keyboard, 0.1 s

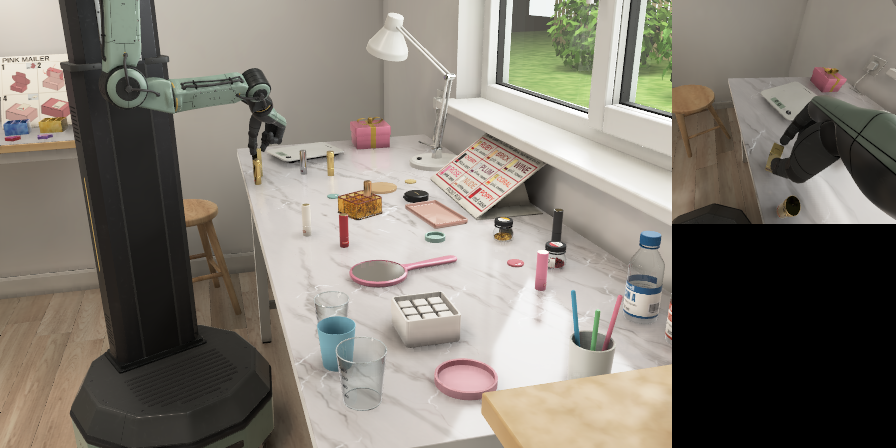R -245 463 1957, -31 93 19, 52 0 85, 15, tips 19 32 148, 20 80 150, 8 53 89, -14 48 80. Base. Camera 553, -1 34 94, 100 3 0

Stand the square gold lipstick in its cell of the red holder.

> a2 f2 w1 x5 thumb 0 2 0 index 1 -3 0
